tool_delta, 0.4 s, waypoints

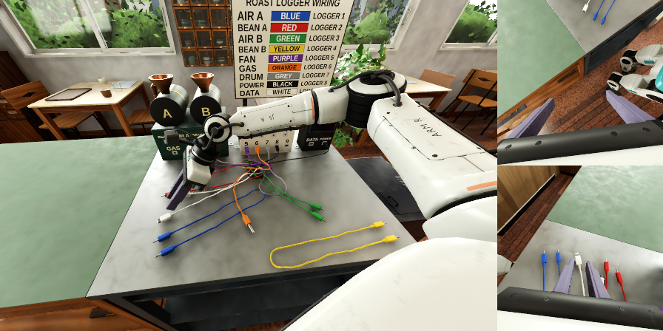R -216 393 313, -59 79 -17, -28 0 96, 28. L -468 281 -51, 10 97 24, 93 0 -36, 128. Base. Head -29 40. Camera 1302, 0 64 76, 100 0 0

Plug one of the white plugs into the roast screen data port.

R500500535524501469500 L500500500 B500500500
